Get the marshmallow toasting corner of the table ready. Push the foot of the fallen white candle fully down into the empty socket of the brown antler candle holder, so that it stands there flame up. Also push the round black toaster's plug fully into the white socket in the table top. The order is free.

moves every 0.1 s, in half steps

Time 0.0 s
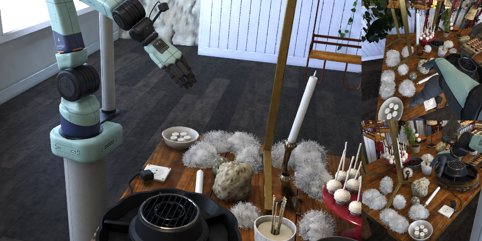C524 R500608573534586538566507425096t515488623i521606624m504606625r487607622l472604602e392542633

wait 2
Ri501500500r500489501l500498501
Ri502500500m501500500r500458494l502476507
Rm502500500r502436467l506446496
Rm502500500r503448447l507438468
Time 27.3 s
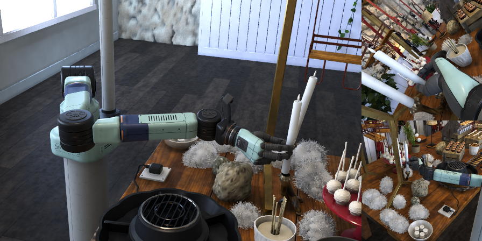C524 R575638516600509503503505400016t515531625i523562626m506562625r490543556l478542551e429639531

R504506495
R504508495
R502508496
R502506499
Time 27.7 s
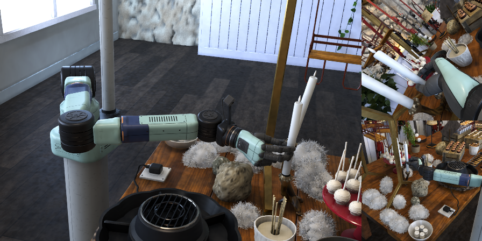C524 R576639515600509503503505400016t515531625i523562626m506562625r490543556l478542551e429639531

R502506499
hold
R500504500
hold
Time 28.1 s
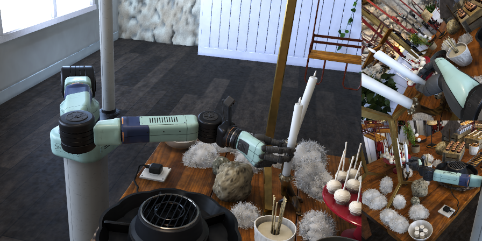C524 R576640515600509503503505400016t515531625i523562626m506562625r490543556l478542551e429640531

hold
R500502500
hold
R500502500
Rt500510497
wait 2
R500504500t501515496i499490497m500495498
R501508502497500500500t501517495i499489496m500494498
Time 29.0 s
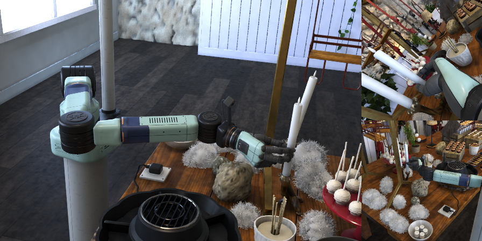C524 R576640515600509503503505400016t515530625i524562626m506562625r490543556l478542551e429640531

R500512503t501518495
R500512503i498489496
R500512503497500500500m500494498
R500510500
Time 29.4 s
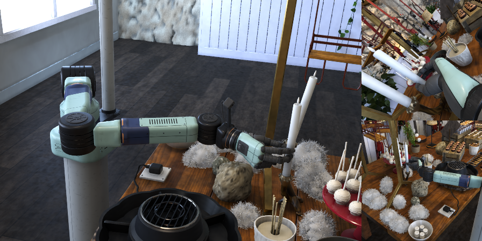C524 R576641516600509503503503400016t516531625i525562626m506562625r490543556l478542551e429641531

hold
hold
hold
R500510500t499518494i497487496m499492497
R500512500t499519494
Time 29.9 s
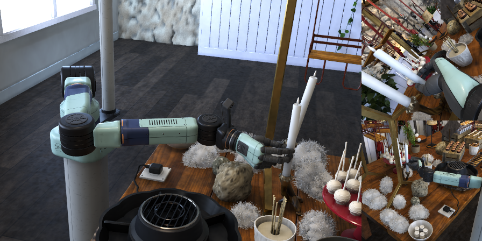C524 R576641516600508503503503400016t517532625i524562626m507562625r490543556l478542551e429642531

R500514500i497487495
R501516502
hold
hold
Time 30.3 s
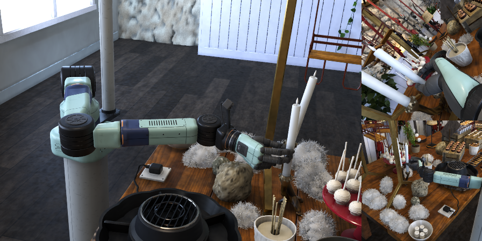C524 R576642516600508503503502400015t517532625i524562626m507562625r490543556l478542551e429642531

hold
R503510500
R503506500
R503504500
R501502502t499514496i498490497m499494498
R500502500t500505499i499497499m500498499
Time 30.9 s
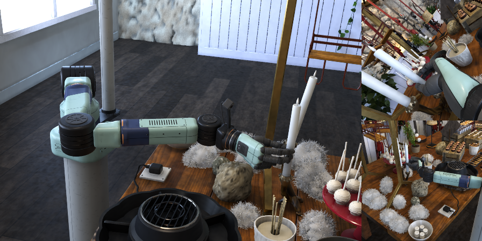C524 R576641516600508503503503400016t516532625i524562626m506562625r490543556l478542551e429642531

Rt500499500i500501500m500501500
Rt501497500i500503500m500503500
Rt500495500i500505500m500505500
Rt499494500i500506500m500506500r500498504l501498503
